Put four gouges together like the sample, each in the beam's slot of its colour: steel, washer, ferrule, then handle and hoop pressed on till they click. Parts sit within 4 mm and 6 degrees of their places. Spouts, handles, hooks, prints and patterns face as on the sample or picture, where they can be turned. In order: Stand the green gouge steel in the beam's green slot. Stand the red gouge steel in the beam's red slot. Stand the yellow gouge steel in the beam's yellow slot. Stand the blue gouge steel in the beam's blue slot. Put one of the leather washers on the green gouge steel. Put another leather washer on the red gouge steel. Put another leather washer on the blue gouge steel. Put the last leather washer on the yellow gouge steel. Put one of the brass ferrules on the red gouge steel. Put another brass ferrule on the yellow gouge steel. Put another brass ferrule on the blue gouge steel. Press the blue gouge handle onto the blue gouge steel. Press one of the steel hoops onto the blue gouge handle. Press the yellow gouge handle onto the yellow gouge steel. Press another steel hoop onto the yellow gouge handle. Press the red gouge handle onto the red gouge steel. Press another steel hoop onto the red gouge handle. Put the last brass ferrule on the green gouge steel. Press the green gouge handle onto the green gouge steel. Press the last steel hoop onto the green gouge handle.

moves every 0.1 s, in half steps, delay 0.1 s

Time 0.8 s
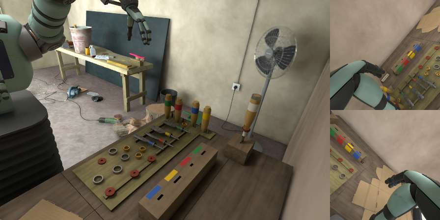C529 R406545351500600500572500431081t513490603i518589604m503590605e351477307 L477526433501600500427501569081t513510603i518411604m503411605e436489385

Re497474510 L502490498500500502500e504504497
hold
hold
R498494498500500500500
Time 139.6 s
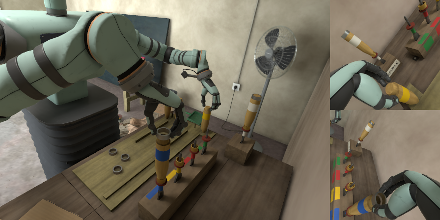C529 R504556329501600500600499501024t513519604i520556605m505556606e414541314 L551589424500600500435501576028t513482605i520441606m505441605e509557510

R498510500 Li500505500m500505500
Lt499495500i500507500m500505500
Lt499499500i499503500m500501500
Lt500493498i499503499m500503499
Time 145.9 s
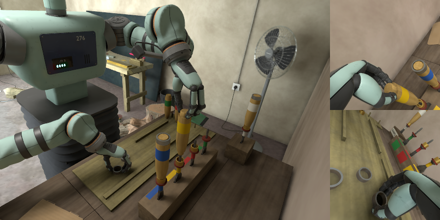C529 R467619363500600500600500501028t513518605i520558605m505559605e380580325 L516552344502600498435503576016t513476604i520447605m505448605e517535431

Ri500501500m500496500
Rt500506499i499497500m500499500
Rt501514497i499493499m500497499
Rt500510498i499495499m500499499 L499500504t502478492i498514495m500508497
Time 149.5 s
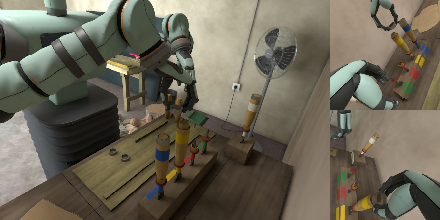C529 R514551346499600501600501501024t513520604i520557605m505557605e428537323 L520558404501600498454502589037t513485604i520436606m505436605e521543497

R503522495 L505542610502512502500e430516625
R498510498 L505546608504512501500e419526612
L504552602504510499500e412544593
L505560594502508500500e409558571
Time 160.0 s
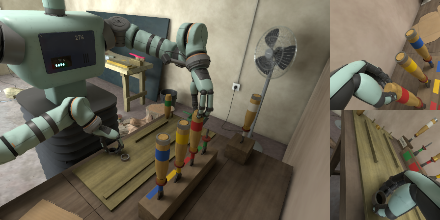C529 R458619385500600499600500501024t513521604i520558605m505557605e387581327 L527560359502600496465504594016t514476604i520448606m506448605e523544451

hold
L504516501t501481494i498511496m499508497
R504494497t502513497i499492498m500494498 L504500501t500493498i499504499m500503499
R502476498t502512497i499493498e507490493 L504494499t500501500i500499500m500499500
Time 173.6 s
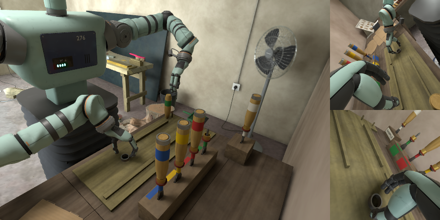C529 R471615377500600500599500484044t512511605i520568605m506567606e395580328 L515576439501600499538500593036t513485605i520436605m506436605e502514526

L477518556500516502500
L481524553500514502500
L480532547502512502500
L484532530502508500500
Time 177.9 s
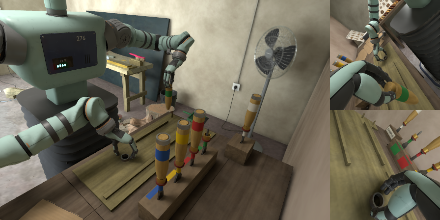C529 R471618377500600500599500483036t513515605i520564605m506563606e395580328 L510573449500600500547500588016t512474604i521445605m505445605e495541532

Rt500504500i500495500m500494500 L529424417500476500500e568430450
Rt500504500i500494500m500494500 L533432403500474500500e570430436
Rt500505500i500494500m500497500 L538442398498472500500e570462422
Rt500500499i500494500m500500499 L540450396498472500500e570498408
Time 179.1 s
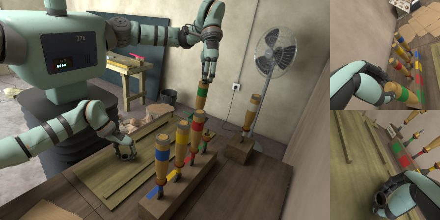C529 R471619377500600500599500483024t513520604i520557605m505556605e394581329 L536546386499600501491499600016t512474604i521445605m505445605e528529476

L514512452498488498500t503484495i498510497
Rt501517496m500491497 L505520479
Ri498492498 L499514494
hold
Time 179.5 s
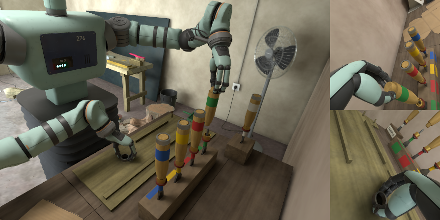C529 R471619377500600500599500484024t513520604i521556605m505556605e394581329 L540549374499600500482500598016t513474605i521445605m505446605e528530465

hold
hold
hold
hold
R500498500
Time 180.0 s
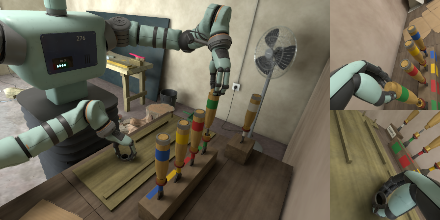C529 R471619377500600500599500484024t513519605i520556605m505556605e394581329 L540550374499600500482500598016t514474605i520445605m505446605e528531465

Lt500484495
L498496500
R498496502
hold
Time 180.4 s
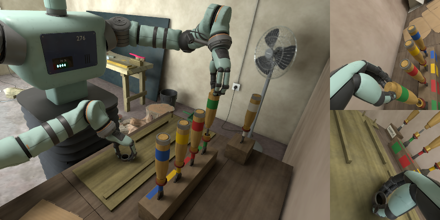C529 R471619377500600500599500484024t513519605i520556605m505556605e395581329 L540550374499600500482500598016t513474605i520445605m505446605e528531465

hold
L501498504498500500500
L503500506496500501500
L501504504
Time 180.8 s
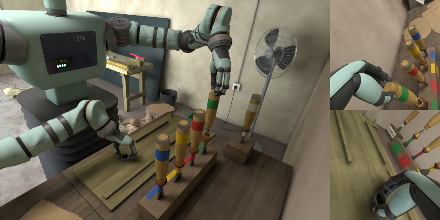C529 R471619377500600500599500484024t513519605i520556605m505556605e395581329 L540550374499600499482501598016t513474605i520445605m505446605e528531466

L498506502
L496506501
L496506501
hold
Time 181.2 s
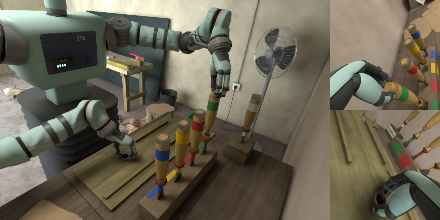C529 R471619377500600500599500484024t513519605i520556605m505556605e395581329 L541552375499600498482502598016t513474605i520445605m505446605e528532467

hold
hold
L496504501500500498500t502481493i498512496m500509496
L494512501t502477491i498514495m500511495
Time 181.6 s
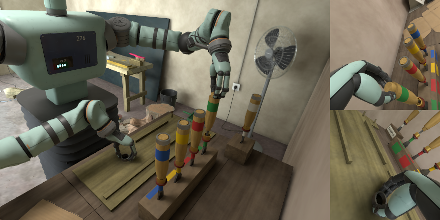C529 R471619377500600500599500484024t513519605i520556605m505556605e395581329 L541552375499600498482502598016t513474605i520445605m505446605e528533467

L494518501t502476490
Rt500517495i499492498 L496522501
L498524500
L498522500
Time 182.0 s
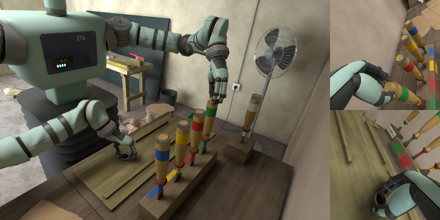C529 R471619377500600500599500484024t512520604i520556605m505556605e395581329 L540558375500600498482502598016t512474604i521445605m506446605e527536468

L498522500
L498520500
L498526500
L502532500t503475490i497511496
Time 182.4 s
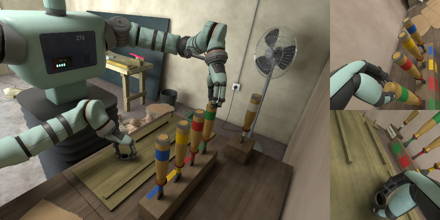C529 R471619378500600500599500484024t512520604i520556605m505556605e395580329 L540560375500600497482503598016t512474604i521446605m506446604e527537468

L504532499
hold
L504532499
hold
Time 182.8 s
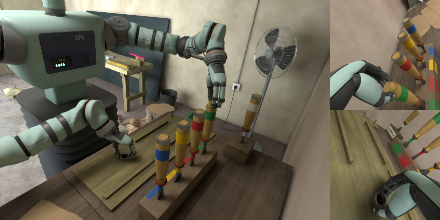C529 R471619378500600500599500484024t512520604i520556605m505556605e395580329 L540560374501600497482503598016t512474604i520445605m506445604e527538468

R502494498 L502530500t502482494i499509498m499509498
R502478498 L502516502t501494498i500503499m500503499
R504456499e515486492 L504500501t500501500i500499500m500499500
R512428498e529476490 L502494500t500501500i500498500
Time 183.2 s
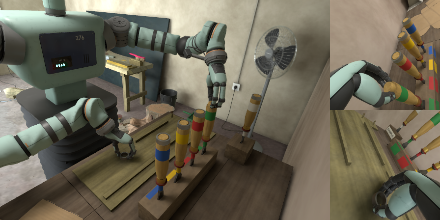C529 R471615377500600500599500484024t512520604i520556605m505556605e396579328 L540560374500600498482502598018t512475604i521444605m506445604e527537468

R518404500e543468490 L500490502t500501500i500498500m500498500
R529392502e562460493 L495474509t500502500i500498500m500498500
R545390502e574450496 L495458519500504498500t500507500i500495500m500494500
R561394500 L497464551500510498500t500508500i499495500m500494501
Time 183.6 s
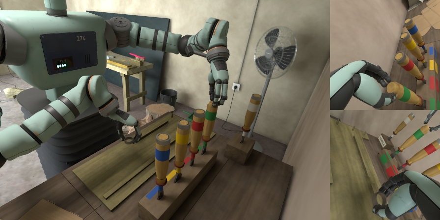C529 R478593377500600500599500484024t512520604i520556605m505556605e409571326 L540556376500600498483502599024t512478604i521441605m506442604e527535469

R572400496 L502476589500516500500t501506500m500496501e496498573
R580410497 L505490612500518502500
R587416498t502517496 L505498622502520500500
R593420497 L503502625502520500500
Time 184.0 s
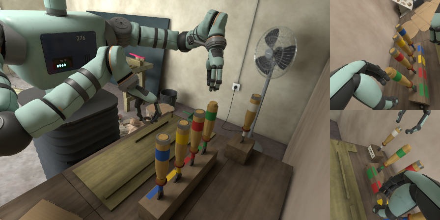C529 R494575376499600500599501484024t512520604i520556605m505556605e422560328 L541553395500600498494502600033t513483604i520437605m506438605e526534483

R596426495 L503506625502518502500
R598434492 L503510623502516502500
R600442494e557434547 L503512623502516500500
R602450494e553424549 L503514623502518500500e445472584
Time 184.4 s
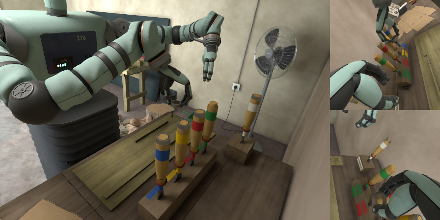C529 R516560376499600500599501484024t512520604i520556605m505556605e436545336 L542555422501600498507502600034t513484604i520437605m506438605e518530507

R600456492 L503518623504518501500e444474574
R585470490 L502524619504516501500e450494561
R568486493 L501528611502514500500
R540504495 L501530593502512500500
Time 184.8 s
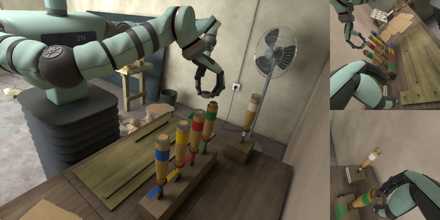C529 R538552375499600501599501484024t512520604i520556605m505556605e449528352 L544561451501600498521501598034t513484604i520437605m506438605e502527527

R515516494 L500530573502510502500
L498528545
R497504496 L499524522
L497512508
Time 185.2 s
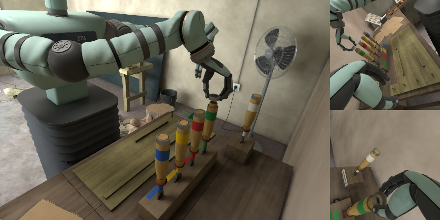C529 R541555374500600500599500484024t512520604i520556605m505556605e449529354 L544567461500600499525501597034t513484604i520437605m506438605e498533531

L497502505
hold
hold
hold
hold
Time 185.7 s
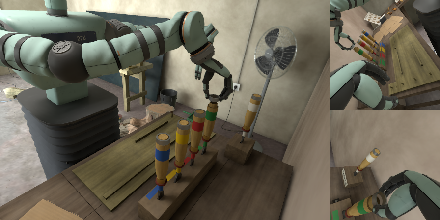C529 R541555374500600500599500484024t512520604i520556605m505556605e449529354 L544568462500600499525501597034t513484604i520437605m506438605e498533531

R496496499
R494496497
hold
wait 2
R498506500
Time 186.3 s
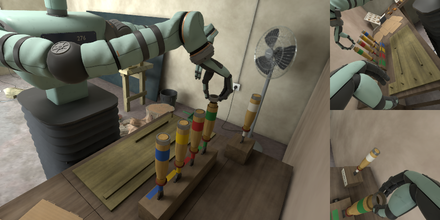C529 R540555374500600500599500484024t512520604i520556605m505556605e449529353 L544568462500600499525501597034t513484604i520437605m506438605e498533531

R500516500500500502500t503517496m499490496
R498516500
R496512501
R496506501
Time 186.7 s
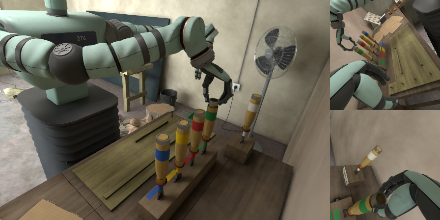C529 R541558374499600500599501484024t513519605i520556605m505556605e449530354 L544568462500600499525501597034t513484604i520437605m506438605e498533531

hold
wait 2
Rt500517496m500491497
R496500501t501526491i499488496m500487495
R494510501502500500500t502534486i498483494m500483492
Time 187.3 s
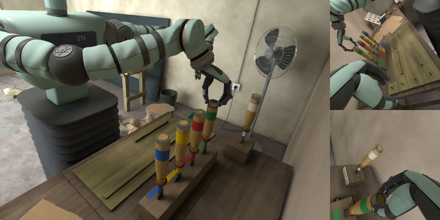C529 R541559374499600500599501484024t513520605i520556605m505555605e449531354 L544568462500600499525501597034t513484604i520437605m506438605e498533531

R494518501
R496522499t503534486m499482492
R498524498
R500524498t504535485i497483494m500483493
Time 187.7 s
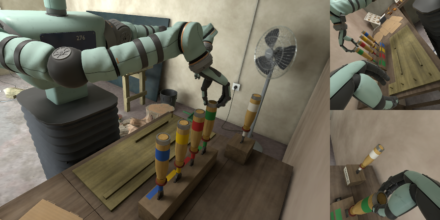C529 R540561375500600501599500484022t512520605i521555605m504555604e449532354 L543568462500600499525501597034t513484604i520437605m506438605e498533531

hold
hold
hold
R497508496t501519495i498492498m500491497
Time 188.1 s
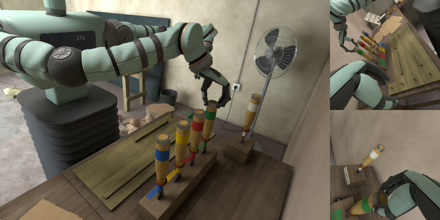C529 R540561375500600501599500484023t514520604i521555605m505555604e449532354 L544568462500600499525501597034t513484604i520437605m506438605e498533530

R498498498t499500500i499500500m499500500
R498496498t500499500i500501500m499501500
R498492498t500499500i500502500m499502500
R494474501t500499500i500502500m500502500
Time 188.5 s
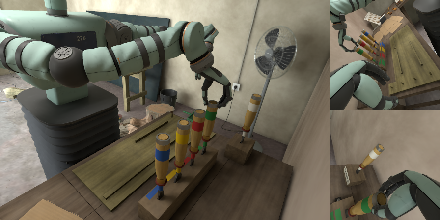C529 R541560374499600501599501484027t513517605i521557605m504557605e449532354 L544568462500600499525501597034t513484604i520437605m506438605e498533531

R490452503t500498500i500503500m500502500
R478430513t500493499i500508500m501508500
R463418527t500495499
R445420542t500497500i499505500
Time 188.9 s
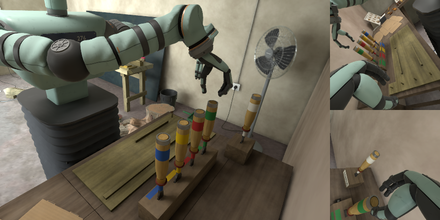C529 R538549377499600501599501484036t513513604i521562605m505562605e449528354 L544568462500600499525501597034t513484604i520437605m506438605e498533531

R432436552i499502500m500503500e494478483
R434458551
R442478544t500501500e494484485
R460498530e494488487
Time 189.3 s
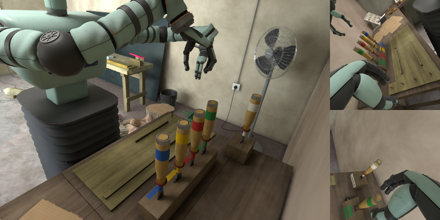C529 R525538387500600501599500484041t513512605i520565605m505566605e448523350 L544568462500600499525501597034t513484604i520437605m506438605e498533531

R476510517e495494491
R487508508
hold
hold
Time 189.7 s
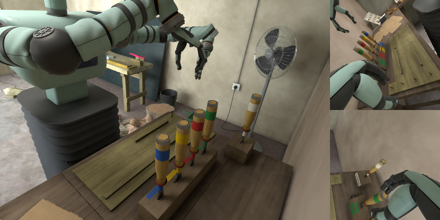C529 R521539390499600501599501484041t513512604i520566605m505566605e446522347 L544568462500600499525501597034t513484604i520437605m506438605e498533531

hold
hold
hold
hold
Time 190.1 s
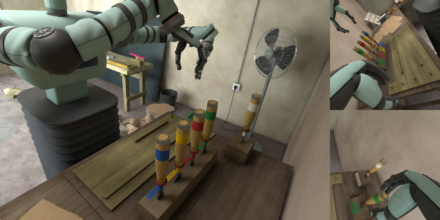C529 R521539390499600501599501484041t513512604i520566605m505566605e446522347 L544568462500600499525501597034t513484604i520437605m506438605e498533531

hold
hold
hold
hold
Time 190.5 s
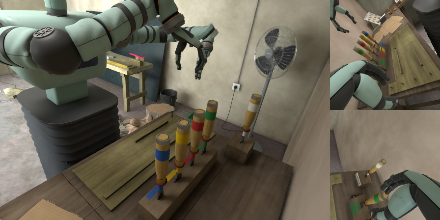C529 R521539390499600501599501484041t513512604i520566605m505566605e446522347 L544568462500600499525501597034t513484604i520437605m506438605e498533531

done
